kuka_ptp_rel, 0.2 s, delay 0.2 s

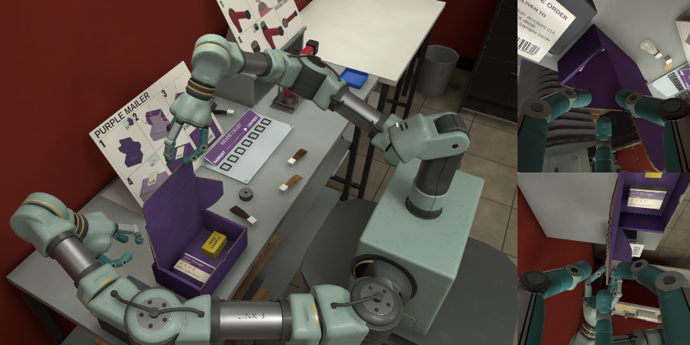R joints 106 10 -71 70 -109 102 62, 563 79 1135, 16 50 -85, -89 44 9, 31, tips 0 -24 147, 21 12 147, -20 12 147. L joints 98 40 -81 53 -108 134 -42, 565 273 1019, -19 -54 -82, 96 -27 -4, 31, tips 0 23 147, 20 -12 146, -20 -11 147. Torso joints 276. Base. Camera 12 672 1849, 35 -62 -70, -87 -49 0

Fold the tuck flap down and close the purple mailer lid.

R: PTP_REL {A1 -0.28, A2 0.16, A3 0.03, A4 0.54, A5 -0.12, A6 -0.20, A7 0.37}
R: GRIP(22.0)
R: SET_thumb({thumb_x 0.0, thumb_y 5.1, thumb_z 0.1})
R: SET_index({index_x -5.0, index_y -2.8, index_z 0.0})
R: SET_middle({middle_x 4.4, middle_y -2.6, middle_z 0.0})
L: PTP_REL {A1 -0.52, A2 0.48, A3 1.01, A4 1.99, A5 0.30, A6 -0.79, A7 2.02}
L: GRIP(40.5)
L: SET_thumb({thumb_x 0.0, thumb_y 7.4, thumb_z 0.0})
L: SET_index({index_x 5.9, index_y -3.6, index_z 0.0})
L: SET_middle({middle_x -6.9, middle_y -3.9, middle_z 0.0})
